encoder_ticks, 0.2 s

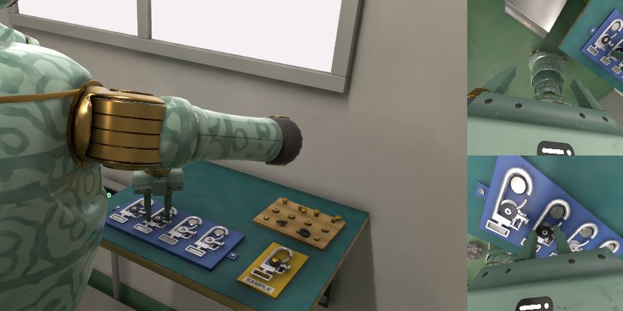R joints 79 43 -95 118 98 -97 79, 395 -161 32, 0 0 -100, 47 -88 0, 33. L joints 128 29 -113 135 126 -79 121, 318 99 199, 0 0 -100, 1 -100 0, 110. Torso joints 305. Camera -477 -493 629, 89 16 -42, 21 -98 6
2947,2532,962,3386,3161,949,2946,33,3504,2374,759,3583,3482,1151,3422,110,305

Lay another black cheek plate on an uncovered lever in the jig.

2950,2533,963,3388,3164,947,2947,42,3504,2374,758,3583,3482,1151,3421,110,305
